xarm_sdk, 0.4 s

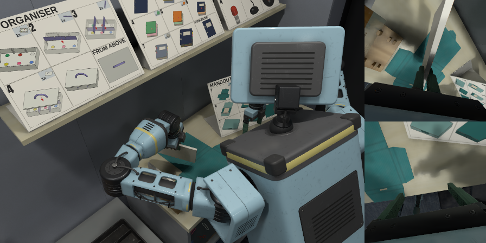R 428 -207 145, -1 6 -100, 24 -97 -6, 110. L 494 166 172, 20 -25 -95, 61 -73 32, 9. Base. Camera -329 574 1063, 68 -36 -63, -51 -86 -6
right.set_servo_cartesian([428.0, -206.9, 145.4, -176.7, 0.0, 14.1])
right.set_gripper_position(850)
left.set_servo_cartesian([494.0, 165.6, 172.1, 161.3, 0.1, 39.7])
left.set_gripper_position(66)
base.move(0.0, 0.0, 0.0)

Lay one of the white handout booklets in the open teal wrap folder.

right.set_servo_cartesian([428.0, -207.0, 145.3, -176.6, 0.0, 14.1])
left.set_servo_cartesian([538.2, 109.7, 154.2, 150.7, -2.9, 52.1])
left.set_gripper_position(2)
